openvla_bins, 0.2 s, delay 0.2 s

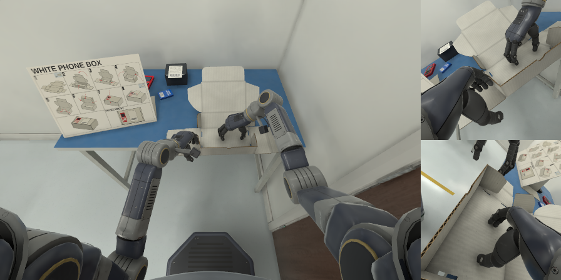R 98 -13 776, -1 57 82, -100 -3 1, 70, tips 16 3 124, 24 88 125, 7 89 125, -10 40 65, -21 39 58. L -67 41 683, 25 49 84, -17 87 -46, 60, tips 15 -9 125, 21 -84 125, 4 -84 125, -12 -85 121, -28 -87 109. Base. Head 0 55. Camera 1445, 0 -57 -82

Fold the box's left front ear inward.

128 128 128 128 128 128 181 128 128 128 128 128 128 128 128 128 128 128 128 128 128 128 141 127 128 127 113 121 146 128 123 128 128 132 128 128 129 128 128 130 128 128 130 128 128 128 128 128 128
